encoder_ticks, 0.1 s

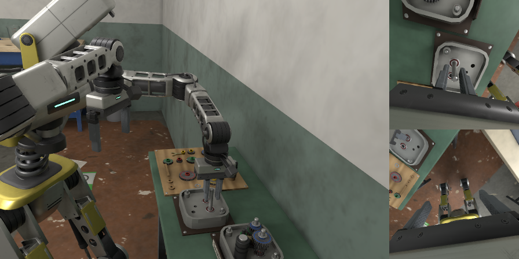R joints 115 24 -81 117 -61 96 -83, 289 -38 288, 0 0 -100, 0 -100 0, 110. L joints 89 28 -100 79 -88 80 -4, 513 131 72, 0 -1 -100, -82 -57 1, 24. Torso joints 391. Base. Camera 719 -609 621, -32 86 -40, 93 37 5
3351,2316,1130,3375,1352,3142,1098,110,3066,2362,912,2952,1044,2956,2006,24,391,0,0,2048

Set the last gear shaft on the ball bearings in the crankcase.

3351,2316,1130,3375,1352,3142,1098,110,3066,2362,912,2952,1044,2956,2006,24,391,0,0,2048
